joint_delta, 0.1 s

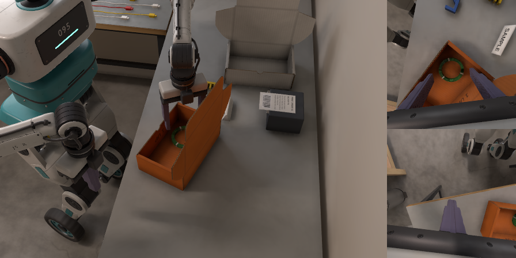R joints 109 59 -97 104 102 -97 46, 440 -297 142, -1 0 -100, 0 100 0, 0. L joints 105 13 -106 77 108 -81 17, 511 40 84, 0 0 -100, 69 73 0, 95. Torso joints 340. Base. Camera 914 -643 1040, -30 55 -78, 88 48 0

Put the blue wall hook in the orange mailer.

R500499500500500499501500 L540559501581516490618471 B500500500
